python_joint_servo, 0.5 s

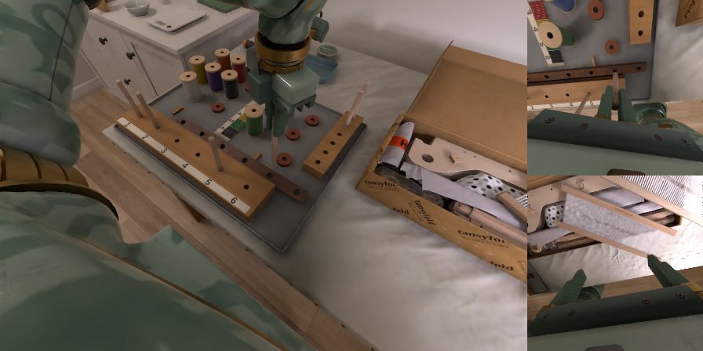R joints 152 -10 121 77 10 102 96, 537 -430 323, 0 0 -100, 0 -100 0, 110. L joints 124 49 -95 125 140 -111 93, 435 192 191, 1 2 -100, -33 -94 -2, 11. Torso joints 186. Base. Head 36 57. Camera 194 42 464, 44 32 -84, 59 -80 0
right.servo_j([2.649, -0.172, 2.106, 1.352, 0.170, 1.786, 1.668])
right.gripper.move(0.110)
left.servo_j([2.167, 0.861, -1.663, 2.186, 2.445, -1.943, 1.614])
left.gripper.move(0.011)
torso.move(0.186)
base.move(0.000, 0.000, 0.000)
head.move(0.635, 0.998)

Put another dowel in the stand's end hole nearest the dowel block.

left.servo_j([2.172, 1.029, -1.662, 2.462, 2.440, -1.918, 1.756])
left.gripper.move(0.000)
